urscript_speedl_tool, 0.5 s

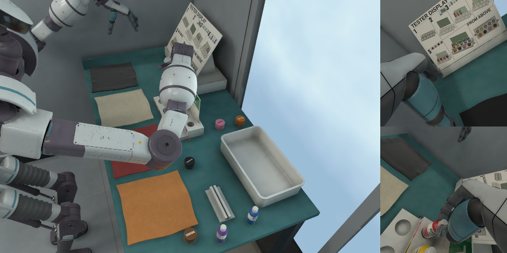R -51 828 1161, 9 99 9, -36 -5 93, 8, tips 21 42 154, 31 72 155, 6 68 154. L -338 729 1468, 0 100 0, -93 0 -38, 119, tips 21 13 152, 30 -130 154, 6 -130 154. Base. Camera 968, 3 70 71, 100 -4 0

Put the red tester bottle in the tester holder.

speedl(in_tool([0.002, 0.000, 0.019, 0.00, 0.00, 0.00]), a=5) # right
rq_move(255) # right
set_thumb([0.000, 0.000, 0.000]) # right
set_index([0.000, 0.000, 0.000]) # right
set_middle([-0.002, 0.003, 0.001]) # right
speedl(in_tool([0.000, 0.000, 0.000, 0.00, 0.00, 0.00]), a=5) # left
rq_move(0) # left
set_thumb([0.000, 0.000, 0.000]) # left
set_index([0.000, 0.000, 0.000]) # left
set_middle([0.000, 0.000, 0.000]) # left
set_base([0.000, 0.000, 0.000])
